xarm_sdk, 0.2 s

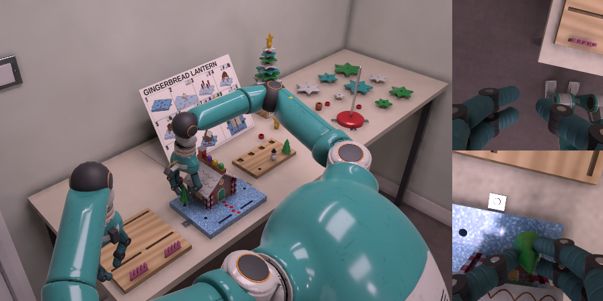R 508 -54 80, 6 2 -100, 99 9 6, 11, tips 0 -15 145, 12 14 146, -12 13 146. L 372 328 204, 1 -1 -100, 0 -100 1, 15, tips 0 16 145, 12 -16 147, -12 -16 147. Base. Camera -187 671 937, 49 -65 -58, -80 -60 0
right.set_servo_cartesian([507.5, -53.6, 80.5, 176.7, -0.8, 95.3])
right.set_gripper_position(76)
right.move_thumb(0.0, -15.2, 145.0)
right.move_index(11.5, 13.7, 146.3)
right.move_middle(-11.5, 12.5, 146.4)
left.set_servo_cartesian([371.6, 328.4, 203.9, 179.7, -0.8, 0.0])
left.set_gripper_position(102)
left.move_thumb(0.0, 16.5, 145.2)
left.move_index(11.5, -15.8, 146.6)
left.move_middle(-11.5, -15.7, 146.5)
base.move(0.0, 0.0, 0.0)

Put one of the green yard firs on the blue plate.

right.set_servo_cartesian([508.7, -54.1, 78.5, 177.8, -0.9, 95.3])
right.set_gripper_position(0)
right.move_thumb(0.0, -7.1, 141.8)
right.move_index(11.5, 8.4, 144.3)
right.move_middle(-11.5, 5.4, 143.8)
left.set_gripper_position(103)
left.move_thumb(0.0, 16.4, 145.5)
left.move_index(11.5, -15.5, 146.7)
left.move_middle(-11.5, -16.0, 146.7)
base.move(0.1, 0.0, 0.0)
